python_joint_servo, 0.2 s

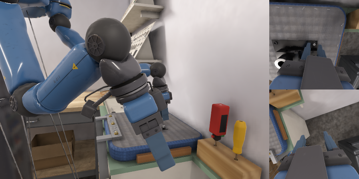R joints 34 21 102 16 -102 -34, 549 -460 200, 42 4 -91, 10 -99 0, 64. L joints -26 43 51 -6 -85 31, 656 -42 117, 18 2 -98, 9 -100 0, 26. Torso joints 804. Base. Camera 491 -733 368, 3 98 -17, 100 -3 1
right.servo_j([0.594, 0.366, 1.773, 0.282, -1.786, -0.588])
right.gripper.move(0.064)
left.servo_j([-0.454, 0.752, 0.897, -0.096, -1.489, 0.542])
left.gripper.move(0.026)
torso.move(0.804)
base.move(0.000, 0.000, 0.000)

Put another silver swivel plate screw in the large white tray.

right.servo_j([0.593, 0.365, 1.776, 0.282, -1.787, -0.587])
left.servo_j([-0.456, 0.768, 0.829, -0.097, -1.445, 0.559])
